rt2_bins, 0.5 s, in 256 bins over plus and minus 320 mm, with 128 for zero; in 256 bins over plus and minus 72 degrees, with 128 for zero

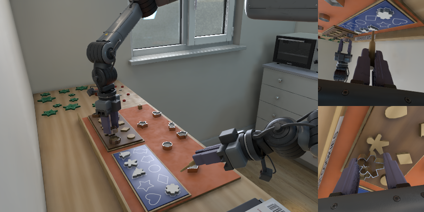R 515 -338 64, -1 1 -100, -79 -61 0, 44. L 409 74 134, 46 -73 -50, 85 53 0, 11. Base. Camera 744 485 499, -44 -81 -39, -88 48 -3

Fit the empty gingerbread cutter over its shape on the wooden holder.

0 128 118 124 128 127 132 163 124 135 128 128 128 130 255 128 128 128
